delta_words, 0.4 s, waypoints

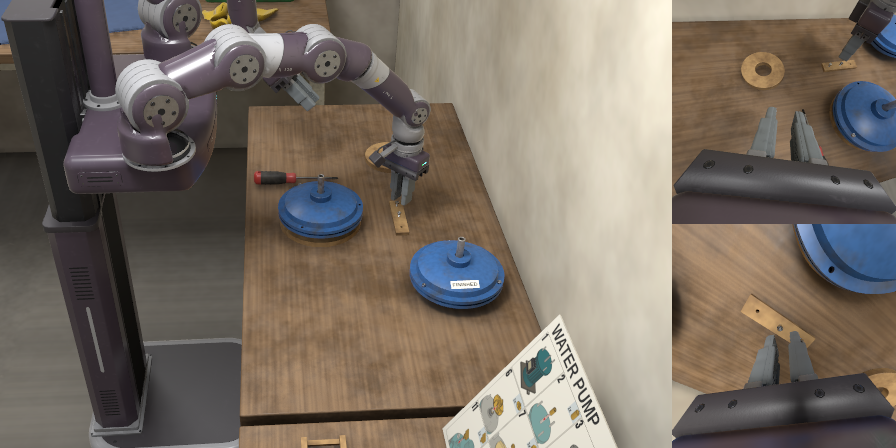R 169 1021 1431, -2 100 0, -77 -1 64, 18. L -42 910 1659, 70 69 -19, -27 1 -96, 22. Base. Camera 1080, 1 61 79, 100 -2 0

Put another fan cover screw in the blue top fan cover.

R right 6 down 33 tipright 1 L right 0 B500500500
